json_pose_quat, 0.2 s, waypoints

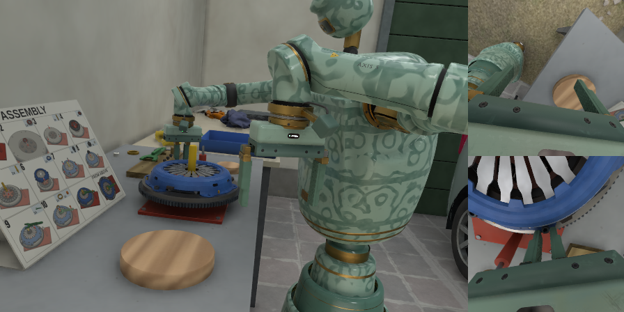R 481 -240 82, 1 1 -100, 99 16 1, 15. L 377 364 190, 0 1 -100, 100 3 0, 110. Base. Camera 590 901 386, -23 -95 -23, -97 22 9
{"right": {"position": [0.481, -0.240, 0.082], "rotation": [0.001, -0.649, -0.761, -0.007], "gripper": 0.015}, "left": {"position": [0.377, 0.364, 0.190], "rotation": [0.001, -0.696, -0.718, -0.004], "gripper": 0.110}, "base": [0.000, 0.000, 0.000]}

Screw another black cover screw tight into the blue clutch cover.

{"right": {"position": [0.489, -0.238, 0.083], "rotation": [0.002, -0.649, -0.761, -0.006]}, "left": {"position": [0.376, 0.364, 0.190]}, "base": [0.000, 0.000, -0.002]}
